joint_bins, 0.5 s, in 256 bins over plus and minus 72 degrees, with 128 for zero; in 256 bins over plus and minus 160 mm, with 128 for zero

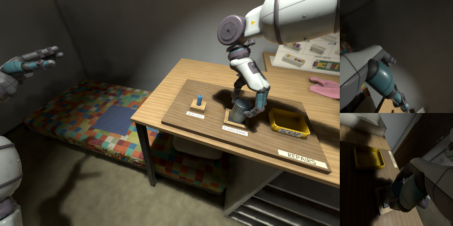R joints -15 138 38 103 -51 98 19, 624 -328 96, -1 2 -100, -94 -34 0, 48, tips 22 23 153, 29 93 154, 6 92 154. L joints 56 22 20 112 77 -57 65, 777 323 246, 33 -93 17, -94 -33 7, 119, tips 21 14 152, 30 -130 154, 6 -130 154. Torso joints 281. Base. Camera 260 -10 435, 72 -9 -69, -12 -99 0

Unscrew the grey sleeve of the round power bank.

134 124 131 156 75 124 63 72 128 128 128 128 128 128 128 128 128 128 128 128 128 128 128 128 255 128 128 128 128 128 128 128 128 128 128 128 128 128
